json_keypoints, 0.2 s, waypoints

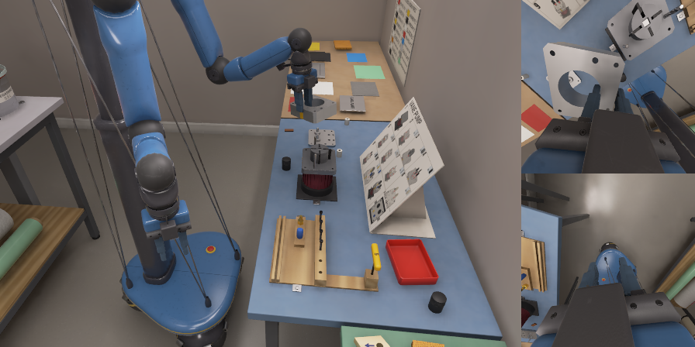R 240 -515 1002, 0 0 -100, -88 -47 0, 40. L 508 117 1073, 10 -2 -99, -70 -71 -5, 29. Base. Camera 540 -1079 1650, -13 80 -59, 99 14 -3
{"right": {"points": [240.4, -515.3, 1122.0, 266.4, -501.1, 1002.0, 213.8, -529.3, 1002.1]}, "left": {"points": [496.0, 120.0, 1192.1, 491.1, 99.7, 1071.4, 525.4, 134.3, 1074.1]}, "base": [0.0, 0.0, 0.000]}

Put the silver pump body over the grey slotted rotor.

{"right": {"points": [239.5, -515.5, 1122.1, 265.6, -501.3, 1002.1, 213.0, -529.4, 1002.1]}, "left": {"points": [497.4, 97.1, 1193.0, 500.3, 88.5, 1072.9, 516.5, 101.2, 1074.1]}}
